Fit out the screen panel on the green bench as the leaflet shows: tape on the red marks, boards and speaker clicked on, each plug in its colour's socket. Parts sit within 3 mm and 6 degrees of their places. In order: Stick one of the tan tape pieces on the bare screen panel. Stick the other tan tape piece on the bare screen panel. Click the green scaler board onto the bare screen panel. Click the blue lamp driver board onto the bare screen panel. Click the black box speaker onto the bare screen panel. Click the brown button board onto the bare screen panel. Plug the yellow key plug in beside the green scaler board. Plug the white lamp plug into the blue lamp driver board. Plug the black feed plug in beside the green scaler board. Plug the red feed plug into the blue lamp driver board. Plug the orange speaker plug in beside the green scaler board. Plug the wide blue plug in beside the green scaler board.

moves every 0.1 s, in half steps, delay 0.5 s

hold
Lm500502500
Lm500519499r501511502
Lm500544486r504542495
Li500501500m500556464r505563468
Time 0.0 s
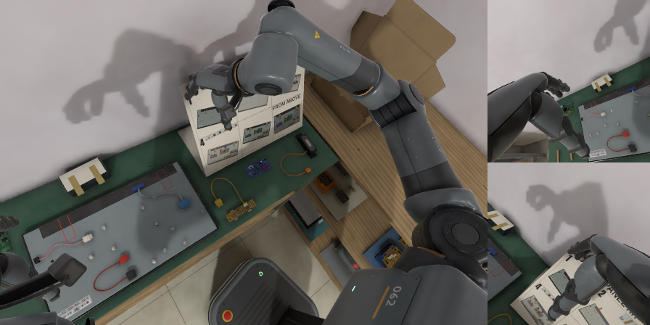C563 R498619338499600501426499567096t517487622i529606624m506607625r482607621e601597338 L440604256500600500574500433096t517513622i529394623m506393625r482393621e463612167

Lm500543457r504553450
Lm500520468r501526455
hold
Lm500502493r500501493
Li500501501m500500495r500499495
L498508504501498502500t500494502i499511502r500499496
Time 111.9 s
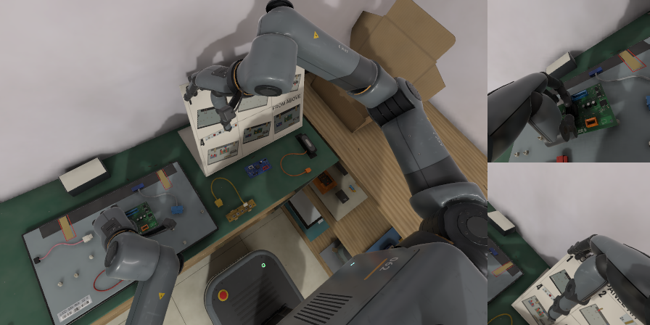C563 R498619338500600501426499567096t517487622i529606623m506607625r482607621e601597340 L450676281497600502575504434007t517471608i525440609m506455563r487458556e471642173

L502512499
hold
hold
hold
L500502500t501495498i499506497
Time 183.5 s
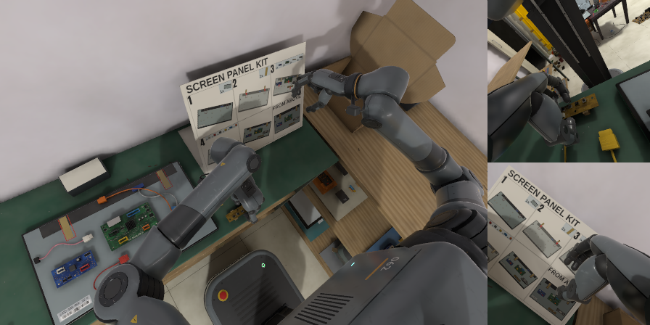C563 R566635368480598508435480573042t516518624i526576624m506576625r487541566e664630306 L529685299502600496426504568014t517475607i526433609m506456575r487460567e471635244

Lt500499500i500502499
Lt501495498i500505497m500500498r500500498
Lt501492497i499508495m500500497r500500497
Lt501491496i499509495
Lt501490496i499511494m500500497r500500497
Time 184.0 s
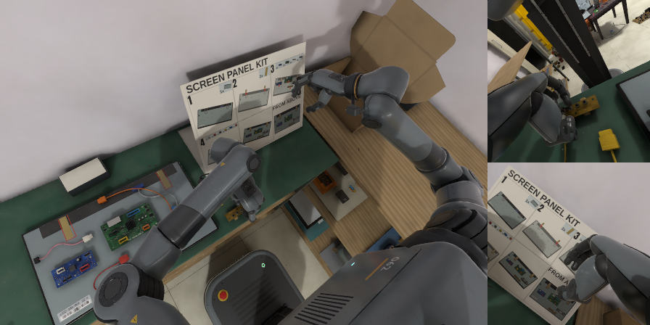C563 R566635368480598509435480573042t516518624i526576624m506576625r487541566e664630306 L529685299502600496426504568009t517473608i525439610m506456575r487460567e471635244

L500500500m500500497r500500497
L500496500m500500497
L500490500m500500497r500500497
L499482498
L497472500i499510495m500500497r500500497
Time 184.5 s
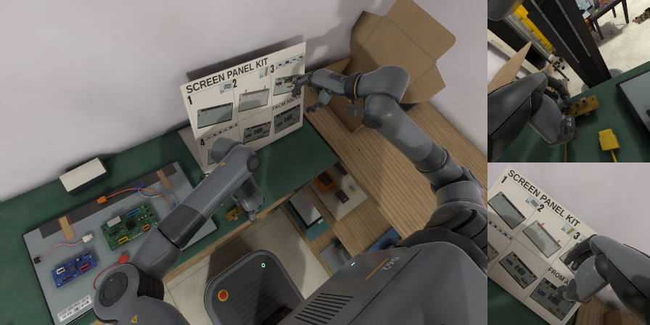C563 R566635368480598508435480573042t516518624i526576624m506576625r487541566e664630306 L529685299502600496426504568009t517472608i525438610m506456572r487460564e471635244

L496462498
L496448495m500500497r500499498
L495436497e485474504
L493424495e477452509
L490414495m500499498r500499499e473438512
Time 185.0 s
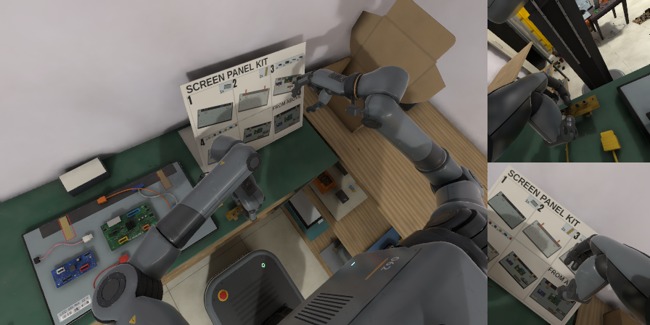C563 R566635368480598508435480573042t516518624i526576624m506576625r487541566e664630306 L529681299502600497426504567009t517472608i525439609m506456567r487459559e470634244

L489406493e477444509
L489398493e487464506
L485398492497498500500e491472505
L481402490497496500500e487466500
L478408487498492501500e482462494
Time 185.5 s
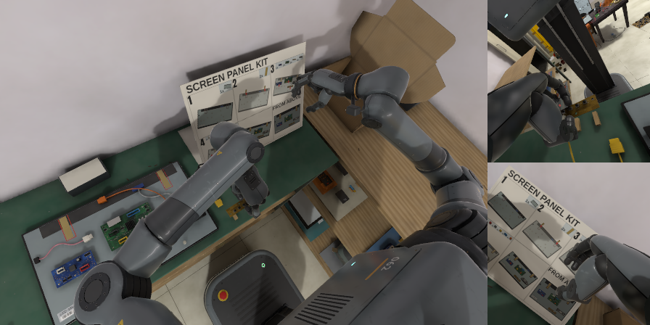C563 R566635368480598508435480573042t516518624i526576624m506576625r487541566e664630306 L527663298502600497426503568009t517472608i525439609m506456564r487458557e464624245

L473418484498488501500e479464484
L466432482499484498500e476468475
L462440480499480498500
L456456477498476501500
L452466475498472501500
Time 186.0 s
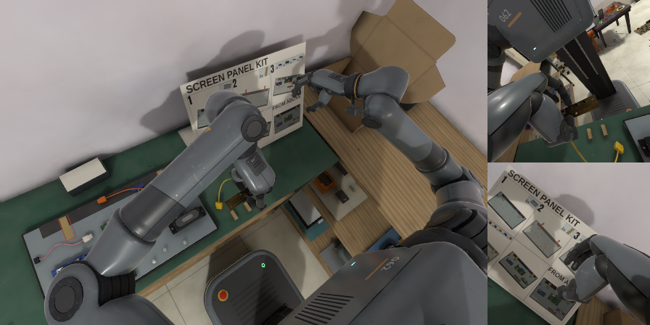C563 R566635368479598508435480573042t516518624i526576624m506576625r487541566e664630306 L523635296502600497424503565009t517472608i525439609m506455563r487458557e460613246

L448478470499468498500
L444488469500464500500
L443496467498464501500
L442498468498464501500
L442500468498464501500
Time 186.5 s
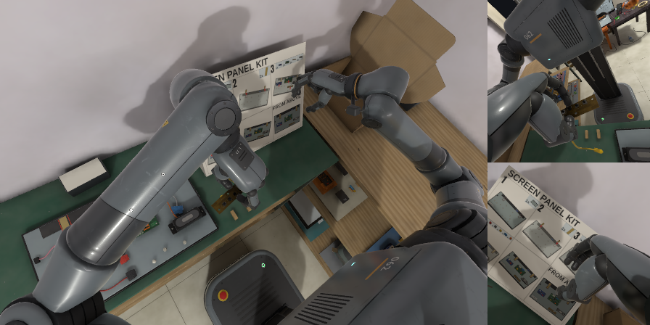C563 R566635368479598508435480573042t516518624i526576624m506576625r487541566e664630306 L512620289502600497412504548009t517472608i525439609m506455563r487458557e453606234

L444502469500462500500e493476406
L443504467500462500500e501468405
L444504469498464501500e505470410
R500500500 L446506470498466501500e511466417
L448506473498468501500e516460426
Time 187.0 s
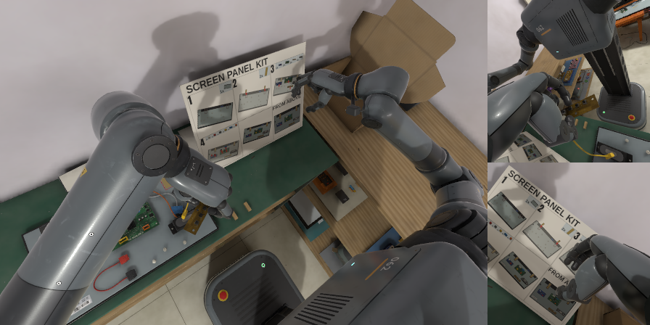C563 R566635368479597508435480573042t516518624i526576624m506576625r487541566e664630306 L497619280503600498401503515009t517472608i525439609m506455563r487458557e447604211

L456506477500472500500
L463508479500476500500
L469508482498480501500
L474508485498484501500
L481506490500488500500
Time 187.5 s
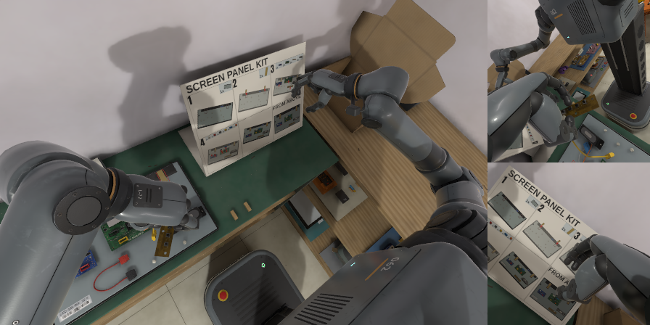C563 R566635368479598508435480573042t516518624i526576624m506576625r487541566e664630306 L482620272503600499402503481009t517472608i525439609m506455563r487458557e450594186

L486504493500492500500
L493502495500496500500
L497502497
hold
hold
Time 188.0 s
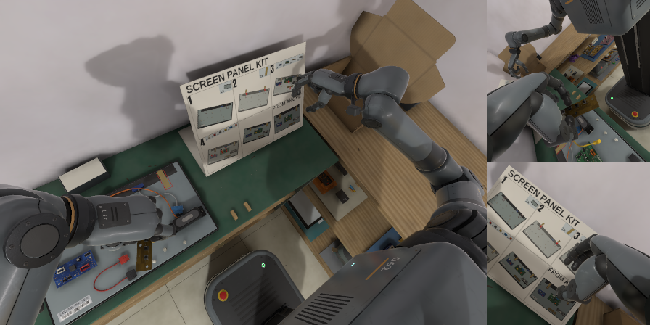C563 R566635368479598508435480573042t516518624i526576624m506576625r487541566e664630306 L474622267503600499407503464009t517472608i525439609m506455563r487458557e455584175

hold
hold
hold
L500502500
L500506500
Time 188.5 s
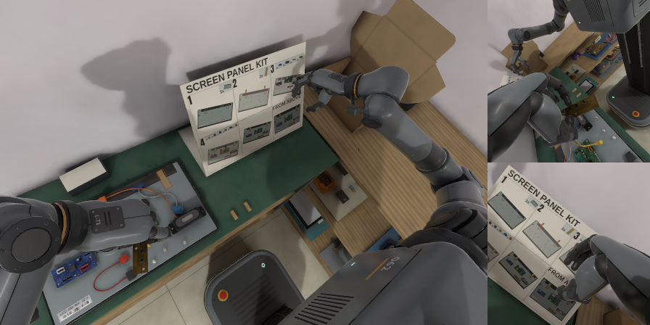C563 R566635368480598508435480573042t516518624i526576624m506576625r487541566e664630306 L473622267503600499407503462009t517472608i525439609m506455563r487458557e456582174

L500512500
L500516500
L503522500e502496499
L507528502500502500500e498504501
L511532507500504500500e493524504
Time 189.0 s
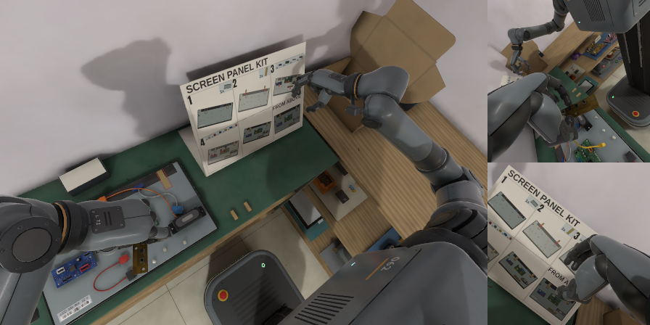C563 R566635368480598509435480573042t516518624i526576624m506576625r487541566e664630306 L473623267503600499407503462009t517472608i525439609m506455563r487458557e456582174

L515538511502506499500
L519544513500510500500
L523546515501512502500
L527546516501514502500
L530546517500518500500
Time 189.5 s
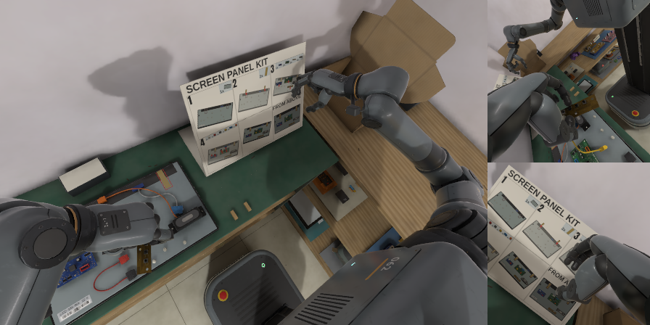C563 R566635368480598509435480573042t516518624i526576624m506576625r487541566e664630306 L474630267503600499407503463009t517472608i525439609m506455563r487458557e455585175

L531546518500522500500
L530546517502524499500
L524544513502528499500
L518544509501530502500
L514542507501530502500
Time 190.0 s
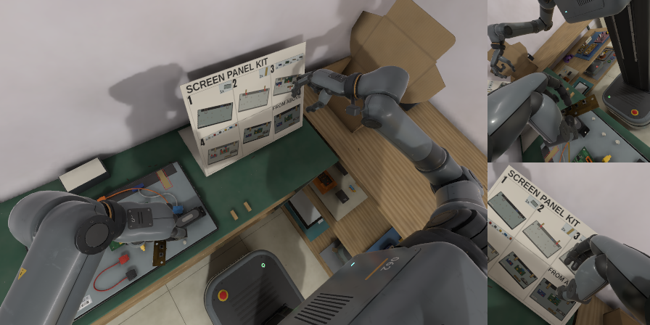C563 R566635368480598509435480573042t516518624i526576624m506576625r487541566e664630306 L480643271503600499403503476009t517472608i525439609m506455563r487458557e451599182

L508540504500532500500
L504540499500534500500
L499538496500536500500
L494536492500536500500
L491536489500534500500
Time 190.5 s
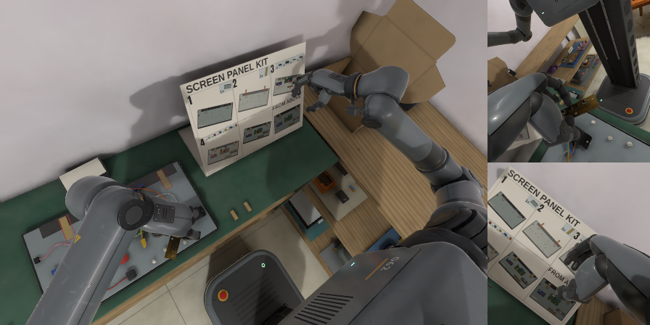C563 R566635368480598509435480573042t516518624i526576624m506576625r487541566e664630306 L486655275503600498400503502009t517472608i525439609m506455563r487458557e450612193

L490536488500534500500
L487534488500532500500
L487532488500532500500
L487528488500528500500
L488526489501522502500e496490508
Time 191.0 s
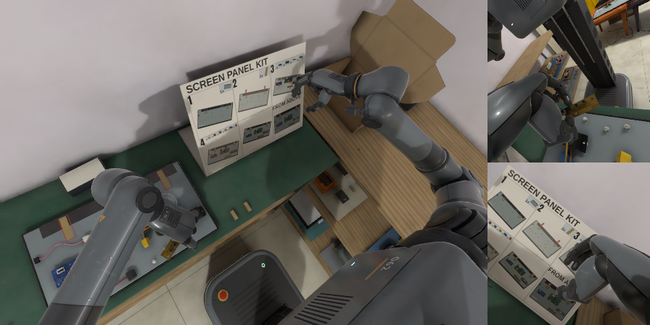C563 R566635368480598509435480573042t516518624i526576624m506576625r487541566e664630306 L485666273503600497406504535009t517472608i525439609m506455563r487458557e451619200

L490522488500520500500e494482505
L489516491500516500500e497490505
L492512494500512500500e498496504
L493508495500508500500e498496501
L497504497e497492500
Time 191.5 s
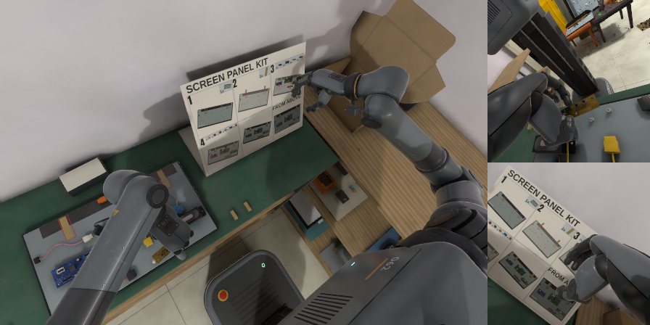C563 R566635368480598509435480573042t516518624i526576624m506576625r487541566e664630306 L482675270503600496419504559009t517472608i525439609m506455563r487458557e451621203

L499502498e497492500
Le498494501
L500500500
hold
L502500499500502500500
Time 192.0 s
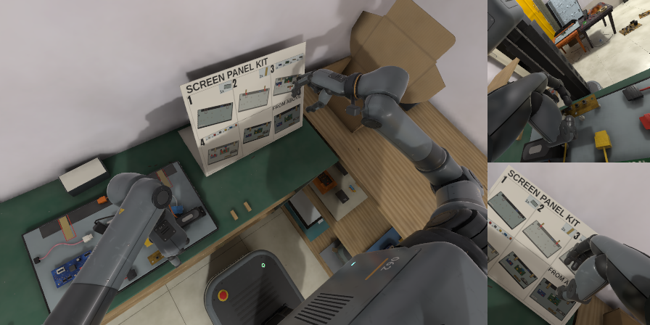C563 R566635368480598508435480573042t516518624i526576624m506576625r487541566e664630306 L480678268502600496426504567009t517472608i525439609m506455563r487458557e450619204

hold
L500500500
L501504502503502500500
L501508502506506498500
L503510500505506496500
L503508500503504497500
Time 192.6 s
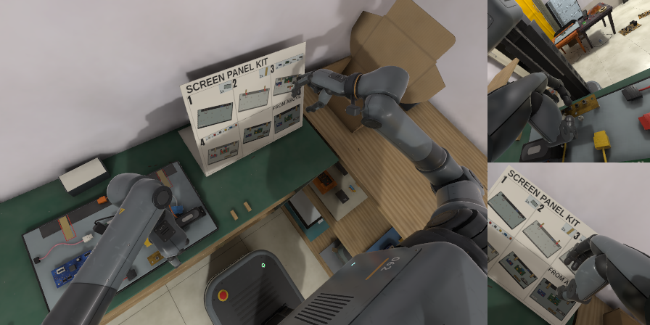C563 R566635368480598508435480573042t516518624i526576624m506576625r487541566e664630306 L480678268502600496426504567009t517472608i525439609m506455563r487458557e450618205

hold
L500502500
hold
L500500500
L500500500
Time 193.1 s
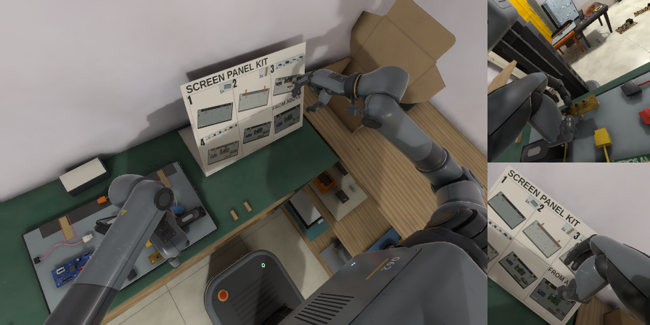C563 R566635368480598508435480573042t516518624i526576624m506576625r487541566e664630306 L480679269504600499429504570009t517472608i525439609m506455563r487458557e451619204

L500504500500502500500
L500510500
L500512500
L500512500
L500512500
L500514500
L500514500
